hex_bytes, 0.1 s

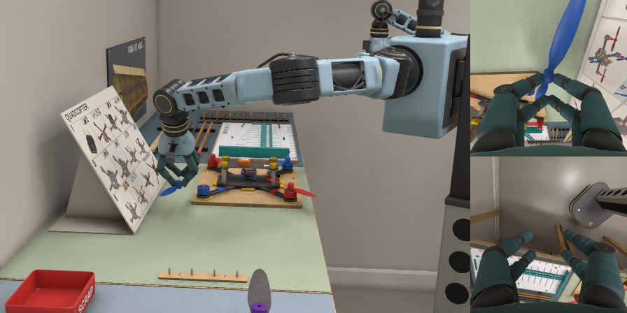R 478 254 2039, 0 100 0, 21 0 -98, 42, tips 19 -29 131, 19 29 131, -19 29 131, -19 -29 131. L -126 429 1413, 4 94 34, -99 0 11, 9, tips 18 12 130, 19 -13 130, -19 -6 128, -19 5 128. Base. Camera 509, 1 26 97, 100 -2 0

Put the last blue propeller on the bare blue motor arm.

8027FC8028008008009FB8008008008008008008008008008008008007277A38588718098E1FFF800800800800800800800800800800800800800800800
